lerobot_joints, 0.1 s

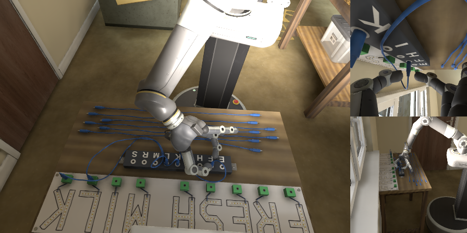R joints -7 55 -26 104 61 87 90, 620 88 55, 18 77 -61, -98 22 -1, 24, tips 0 -25 158, 30 124 158, 0 23 160, -30 125 157. Torso joints 767. Base. Camera 892 53 645, -54 -19 -82, -35 94 2
{"j1.pos": -7.2, "j2.pos": 55.0, "j3.pos": -25.9, "j4.pos": 104.3, "j5.pos": 61.4, "j6.pos": 87.0, "j7.pos": 90.3, "grip.pos": 16, "thumb_x.pos": 0.0, "thumb_y.pos": -24.7, "thumb_z.pos": 158.0, "index_x.pos": 30.3, "index_y.pos": 123.9, "index_z.pos": 157.6, "middle_x.pos": 0.0, "middle_y.pos": 22.9, "middle_z.pos": 160.0, "ring_x.pos": -30.3, "ring_y.pos": 124.9, "ring_z.pos": 156.9, "t1.pos": 766.9, "forward.pos": 0.0, "left.pos": 0.0, "turn_left.pos": 0.0}

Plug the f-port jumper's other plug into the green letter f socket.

{"j1.pos": -6.0, "j2.pos": 53.2, "j3.pos": -26.6, "j4.pos": 104.9, "j5.pos": 58.9, "j6.pos": 88.2, "j7.pos": 90.4, "grip.pos": 15, "thumb_x.pos": 0.0, "thumb_y.pos": -24.8, "thumb_z.pos": 158.1, "index_x.pos": 30.3, "index_y.pos": 125.0, "index_z.pos": 156.5, "middle_x.pos": 0.0, "middle_y.pos": 22.0, "middle_z.pos": 160.2, "ring_x.pos": -30.3, "ring_y.pos": 124.9, "ring_z.pos": 157.2, "t1.pos": 767.2, "forward.pos": 0.0, "left.pos": 0.0, "turn_left.pos": 0.0}
